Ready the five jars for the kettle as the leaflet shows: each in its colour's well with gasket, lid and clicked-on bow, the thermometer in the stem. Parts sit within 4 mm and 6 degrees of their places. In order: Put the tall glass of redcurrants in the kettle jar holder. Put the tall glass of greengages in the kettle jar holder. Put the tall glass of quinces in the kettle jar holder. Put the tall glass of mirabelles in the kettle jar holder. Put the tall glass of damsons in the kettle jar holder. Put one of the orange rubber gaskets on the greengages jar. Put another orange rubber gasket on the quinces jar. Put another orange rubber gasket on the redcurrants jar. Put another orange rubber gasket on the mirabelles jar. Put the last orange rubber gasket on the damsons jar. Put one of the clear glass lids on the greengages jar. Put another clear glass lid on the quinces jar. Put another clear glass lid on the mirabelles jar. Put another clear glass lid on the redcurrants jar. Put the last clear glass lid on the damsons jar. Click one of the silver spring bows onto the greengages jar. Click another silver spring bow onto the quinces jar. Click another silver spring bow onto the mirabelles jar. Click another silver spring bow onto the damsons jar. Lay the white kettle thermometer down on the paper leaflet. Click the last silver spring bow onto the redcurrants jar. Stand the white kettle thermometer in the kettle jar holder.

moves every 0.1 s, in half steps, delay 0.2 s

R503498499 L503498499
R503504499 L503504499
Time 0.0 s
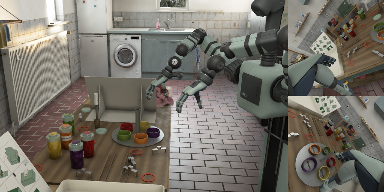C518 R518623627500600500404500471081t513490603i518589604m503590605r489590602e579552687 L546604531501600500595499530081t513510603i518411604m503411605r489410602e625530508

R503516499e499518497 L503516499e497520501
R503532499e499536497 L503534499e498538499
R503544499e496544498 L503546499e498546499
R503550499e494546498 L503550499e494544500
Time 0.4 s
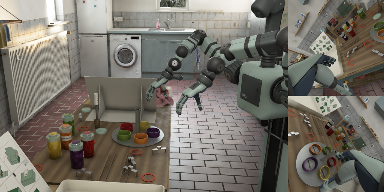C518 R518627627500600500404500471081t513490603i518589604m503590605r489590602e579556687 L546609531501600500595499530081t513510603i518411604m503411605r489410602e625534508

R502546501e496544498 L503546499e494544500
R502540501e496542498 L503542499e496542500
R503536499e499538497 L503536499e498540499
R503532499e499536497 L503532499e500540500
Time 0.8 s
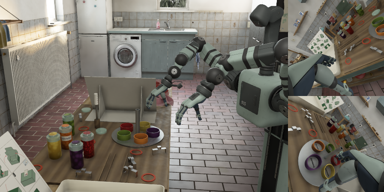C518 R518638627500600500404500471081t513490603i518589604m503590605r489590602e579566687 L546619531501600500595499530081t513510603i518411604m503411605r489410602e624544508

R503522499e503532497 L503522499e504536502
Re501516498
hold
hold
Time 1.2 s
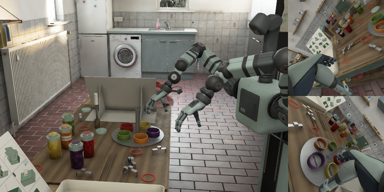C518 R518643627500600500404500471081t513490603i518589604m503590605r489590602e579572687 L546624531501600500595499530081t513510603i518411604m503411605r489410602e625551508

hold
L503502499
Le501498507
Le511484526
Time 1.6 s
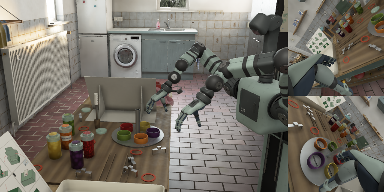C518 R518643627500600500404500471081t513490603i518589604m503590605r489590602e579572687 L546624531501600500595499530081t513510603i518411604m503411605r489410602e625550508

Le517472546
Le518470555
Le515474558
Le513478562
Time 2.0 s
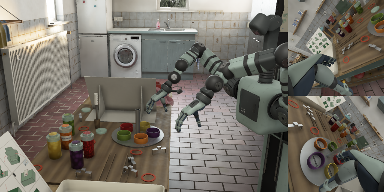C518 R518643627500600500404500471081t513490603i518589604m503590605r489590602e579572687 L546624531501600500595499530081t513510603i518411604m503411605r489410602e629545517

Le510482565
L503500499e507486566
R503488499 L497492497500504500500e503494545
R503472497 L489482495500510500500
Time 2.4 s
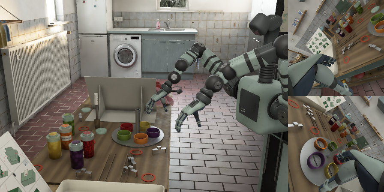C518 R518643627500600500404500471081t513490603i518589604m503590605r489590602e579572687 L546624531501600500595499530081t513510603i518411604m503411605r489410602e632541531

R504452495500498500500 L475470487499516502500
R506434496502496501500 L462462477500522500500
R507418494502492501500 L447466461500528500500
R511406489500490500500e516482498 L435480443502532501500
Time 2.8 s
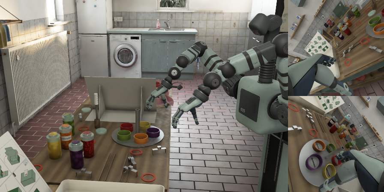C518 R518633627500600500405500470081t513490603i518589604m503590605r489590602e582568686 L540618529501600499598499519081t513510603i518411604m503411605r489410602e631541530

R518402484500488500500e504494500 L439506423502526501500
R524402478500484500500e498496495 L453532411499518502500
R535410467500480500500e504486486 L475548409499512502500
R548418457500476500500e512474481 L494556411499508502500
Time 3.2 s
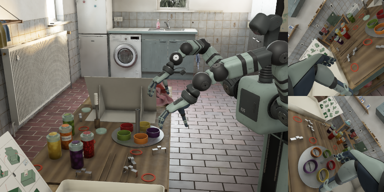C518 R521612624500600500408500461081t513490603i518589604m503590605r489590602e585566686 L527620513501600500600499500081t513510603i518411604m503411605r489410602e620548518

R560432449500470500500e515472480 L510562413
R570448442501468498500e512476481 L522566416
R575466436501466498500e497486481 L533566421500496500500e498528458
R576478432500466500500e490492483 L542564425500494500500e504524460
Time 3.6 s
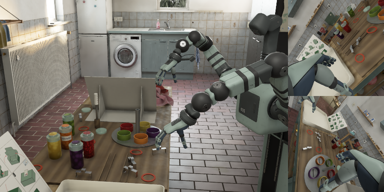C518 R534598613500600500419500442081t513490603i518589604m503590605r489590602e588560683 L528633494500600499600500496081t513510603i518411604m503411605r489410602e617556506

R576488432500466500500e488494482 L550562428500494500500
R578492433500464500500e481496479 L557560431502492501500
R577496435500464500500e481496477 L565556432499490502500
R574500438499466497500 L571552434499488502500
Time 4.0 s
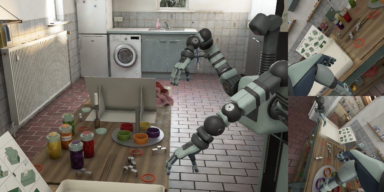C518 R550594598499600500437500422081t513490603i518589604m503590605r489590602e586559679 L538647478501600500600499501081t513510603i518411604m503411605r489410602e620561497

R564500446499470497500 L576544438500486500500
R550500458500474500500 L580540443500484500500
R532502475498482499500 L587532447500480500500
R519502486498488499500 L593524450500478500500
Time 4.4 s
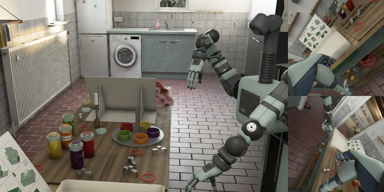C518 R563594586499600501456501410081t513490603i518589604m503590605r489590602e584557674 L555658464500600500599500511081t513510603i518411604m503411605r489410602e629564488

R508500497 L598510457500474500500
R504498502500498500500 L602496464500472500500
L599476476500468500500e546462526
L592458488501464498500e519442558
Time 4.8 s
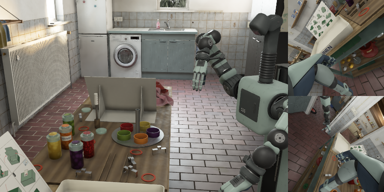C518 R566595583500600501462500408081t513490603i518589604m503590605r489590602e584556673 L576661454500600500595500530081t513510603i518411604m503411605r489410602e643562485

L574434505499464497500e496430587
L556414521499468497500e482426610
L535404534500474500500e472436625
L515402541500482500500e466452629
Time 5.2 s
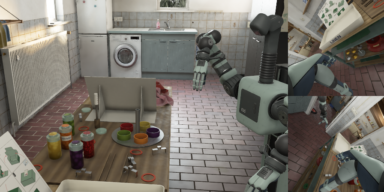C518 R566594583500600501462500408081t513490603i518589604m503590605r489590602e584557673 L593648454500600500584500554081t513510603i518411604m503411605r489410602e644547503

L502412546501498498500e471470611
L493424547501516498500e480484585
L492452536500526500500e485494546
L499480519500528500500e486502507
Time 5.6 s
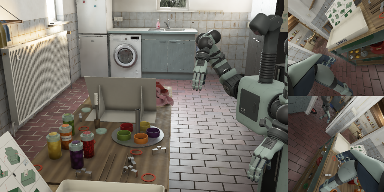C518 R566595584500600500462500408081t513490603i518589604m503590605r489590602e583557673 L593628464500600500583500556081t513510603i518411604m503411605r489410602e639540528

L503500508501524498500e488504488
L504506502500518500500e489506485
L504504502502510501500
hold
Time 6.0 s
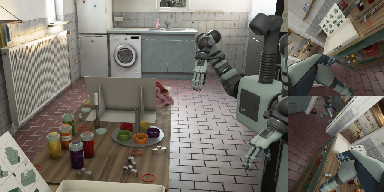C518 R566595583500600500462500408081t513490603i518589604m503590605r489590602e583556673 L593626466500600499591500541081t513510603i518411604m503411605r489410602e636540528

hold
hold
hold
hold
hold
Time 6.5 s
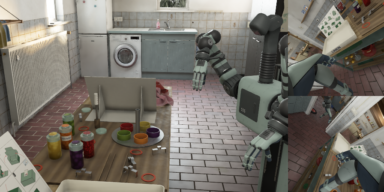C518 R566595584500600500462500408081t513490603i518589604m503590605r489590602e584557673 L593627466500600500592500539081t513510603i518411604m503411605r489410602e636540527

R504498502 L504498502
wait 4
B500501498
B501503492
B503506484
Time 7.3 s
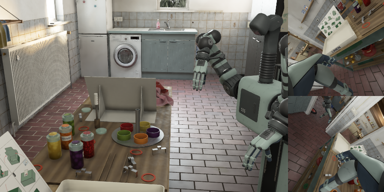C518 R566594584500600500462500408081t513490603i518589604m503590605r489590602e584556673 L593626466500600500592500539081t513510603i518411604m503411605r489410602e636540527

B504508477
B505511470
B506513463
B508516457
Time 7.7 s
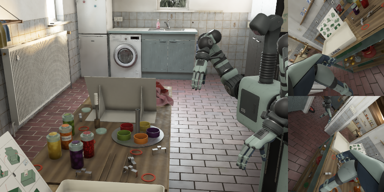C518 R565594586500600500457500410081t513490603i518589604m503590605r489590602e589556674 L586626467500600500594500534081t513510603i518411604m503411605r489410602e631540525

B509518451
B510520445
B511521439
R502500501 B512523435
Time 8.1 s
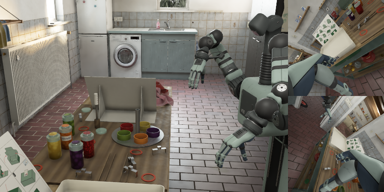C518 R563594590500600500444500417081t513490603i518589604m503590605r489590602e599556674 L567626470500600500598500521081t513510603i518411604m503411605r489410602e619540521

B513525430
B514526426
B514527424
B515528421
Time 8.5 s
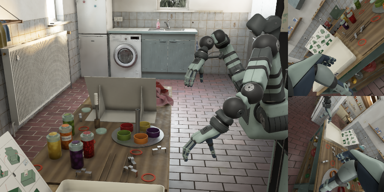C518 R561594598500600500429500430081t513490603i518589604m503590605r489590602e615557672 L541626479500600500600500500081t513510603i518411604m503411605r489410602e601540518

B515528419
B515528418
B515529418
B516529418
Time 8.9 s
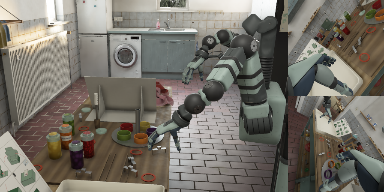C518 R561594607500600500414500450081t513490603i518589604m503590605r489590602e632557666 L512627497500600500597500476081t513510603i518411604m503411605r489410602e581540520

B516529418
B515528420
L502498501 B514527422
B514526425
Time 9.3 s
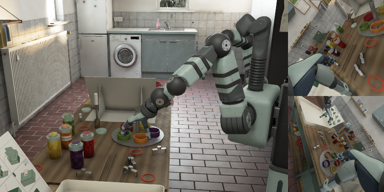C518 R564594616500600500404500473081t513490603i518589604m503590605r489590602e647557656 L489626522500600500588500452081t513510603i518411604m503411605r489410602e561540527

B513526428
B512524432
B512523437
B511521442
